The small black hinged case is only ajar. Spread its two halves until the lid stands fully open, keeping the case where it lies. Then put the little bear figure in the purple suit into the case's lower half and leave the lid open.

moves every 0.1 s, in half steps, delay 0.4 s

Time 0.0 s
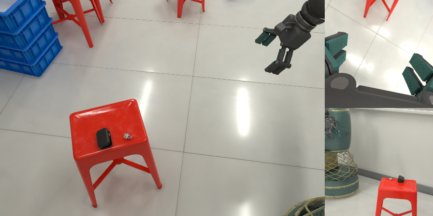C553 R580659417456590506494490599112e702656466

hold
R484502497496504501500
R461508492492508501500
R432516487486514503500
R410522481480520504500
R400528478478524505500
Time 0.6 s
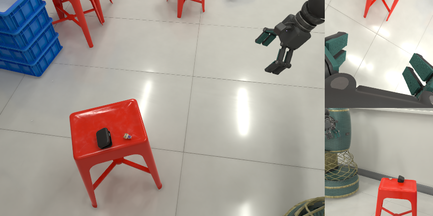C553 R579659417456590506494491599112e702656466

R396530480478524505500
R396532480477524506500
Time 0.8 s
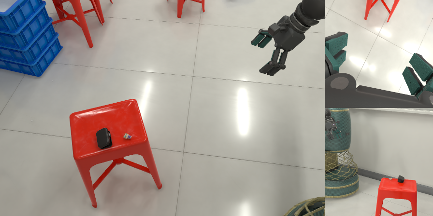C553 R574661416456590504498495600112e699654467

R396534480477524508460
R396536480477524508460
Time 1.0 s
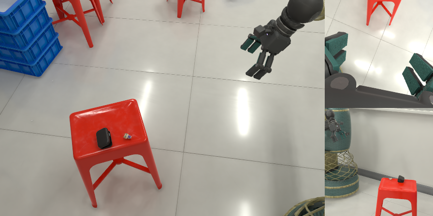C553 R564663414455589500506503600112e692651469

R397538481477524506460
R399538481477524506463
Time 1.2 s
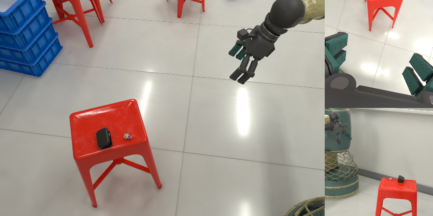C553 R552667412454589497515511598112e683647470

R399540481477524508500e425490497
R399542481477524508500e422496494
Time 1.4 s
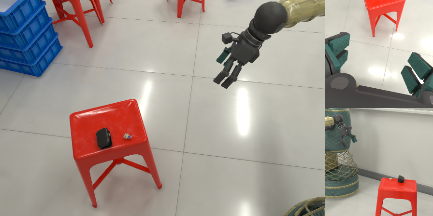C553 R541671409452587494524520595098e674644471

R401544480477524506500e422500492
R401544482478524505500e421504490
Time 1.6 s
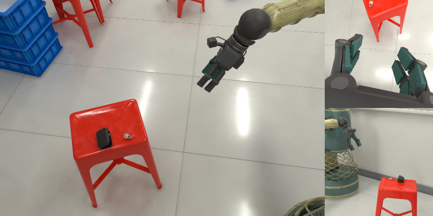C553 R530675407450586490532528591067e666642471

R401544482479524507500e424502487
R401548482477524508500e425502485
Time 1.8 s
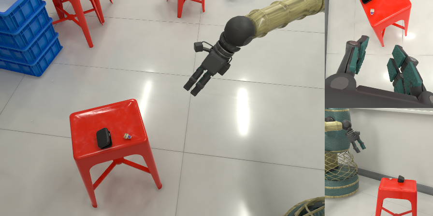C553 R519680405447584488539536585050e657640471

R403548481477524508500e425510483
R403548481477524506500e422518480
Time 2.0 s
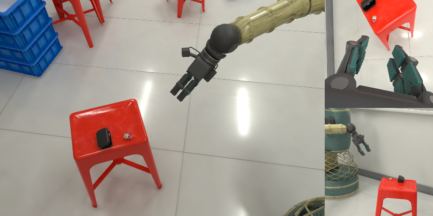C553 R509685403445582485545544577050e648640470

R403550481477524506500
R403552481477524508500
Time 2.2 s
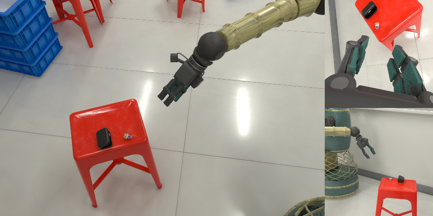C553 R498690401443580484551551570050e640640469

R406554483477524508500
R410556481478526505500
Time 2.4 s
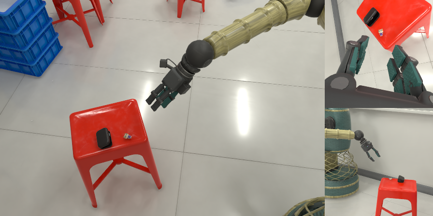C553 R488695399440578482556557560050e631641467

R410558481478526505500
R418554483479522507500
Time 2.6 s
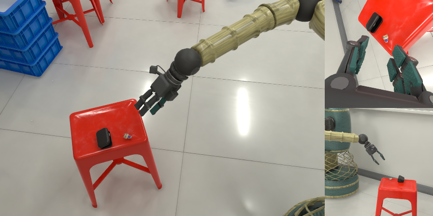C553 R477701397437575480560563550050e623643464

R436548485483518506500e451538472
R461530492489512504500e471532482
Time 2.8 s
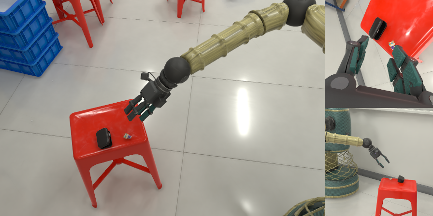C553 R467707395434572480562568539050e614646461

R484512497
hold
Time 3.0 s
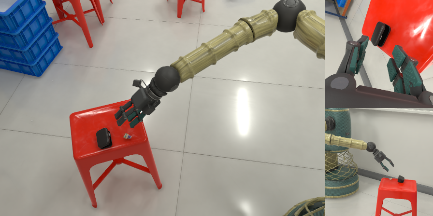C553 R457713393431570480564571527050e606649457

hold
R497502499
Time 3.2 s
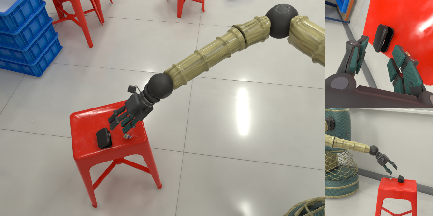C553 R452718391429568480565574519050e600653454

R480514498501500502500
R461528498499500504500
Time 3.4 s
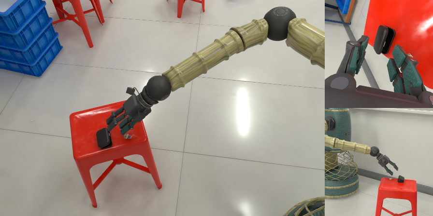C553 R450719392429567480565574518050e599655453

R453532497499500504500
R454526494499500504500
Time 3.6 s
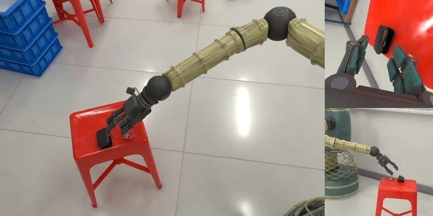C553 R450719391428567480564574518050e599655453

R457520491499500504500
R463520489
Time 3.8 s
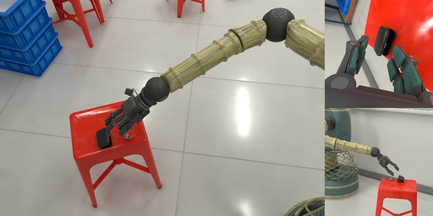C553 R448721391428566480564575518050e598655452

R470516493500502500500
R479514492501502496500
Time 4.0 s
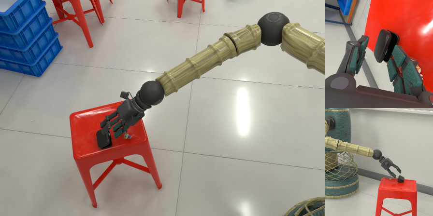C553 R442724391427565479563576518050e594657449

R484514497503500491500
R488514496506500485500
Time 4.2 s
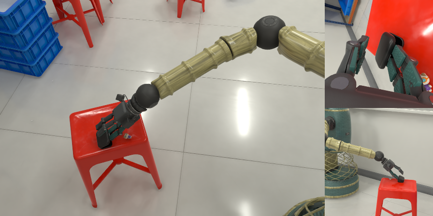C553 R438727390426564479562577518050e590659447

R491510497508500479500
R492508496509500470500
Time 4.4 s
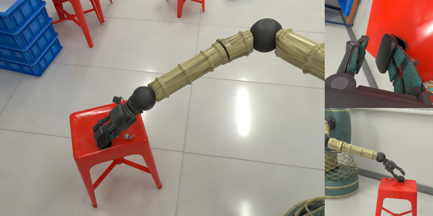C553 R435729389427565479562576517050e587660444

R493506498510500465500
R492506496511500463500
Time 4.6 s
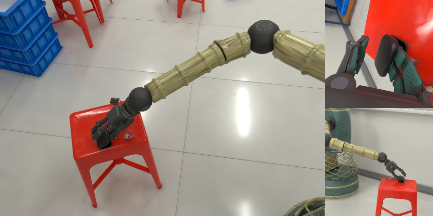C553 R433730389429568480565573518050e584660442

R492506496511500463500
R492508496511500463500
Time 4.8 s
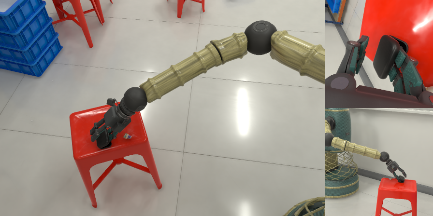C553 R432732388436574482572567520050e581658439

R491508497511500463500
R493504498509500470500
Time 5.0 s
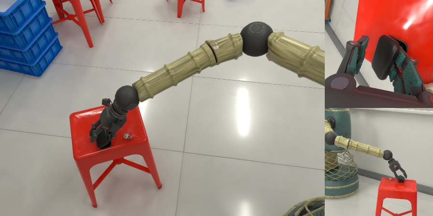C553 R432732388446583485580556522050e576656435

R504488501503500495500
R519470506495502523500
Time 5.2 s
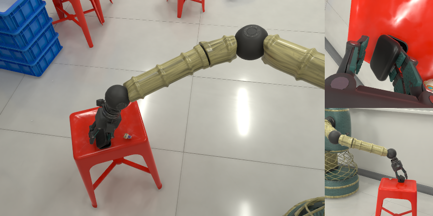C553 R431733388458590488587543524050e570655429

R535462511491502537500
R546466512490500539500
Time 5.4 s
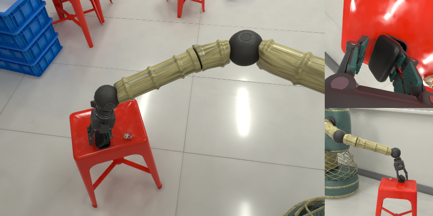C553 R430734388471595491592531526050e563654421

R552474512488500540500
R553482514488500540500e599516583
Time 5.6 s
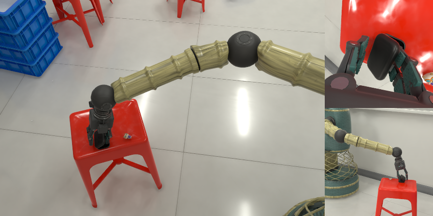C553 R431732388469595491591532526050e562653419

R544494511489500537500
R532500506490498533500
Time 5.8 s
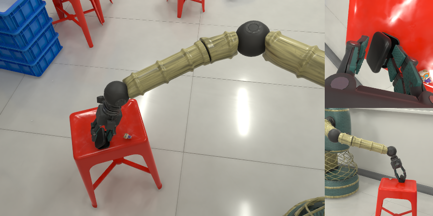C553 R435728389456589489586545524050e570651429

R517504501492498521500
hold
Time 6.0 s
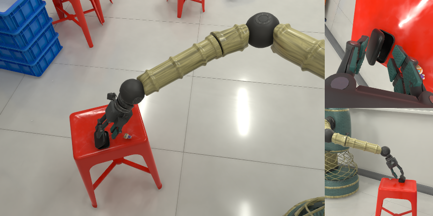C553 R440726391444581485578558522050e580650439

hold
R500500500500500500460
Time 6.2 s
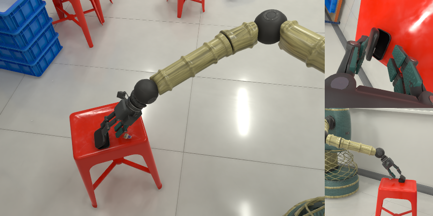C553 R444725392434573482570568520050e589653446

R501500502500500500460
R502500499500500500460
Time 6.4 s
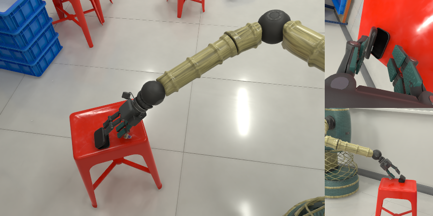C553 R446726392429568480566573518050e594655449

R501498497500500500468
hold
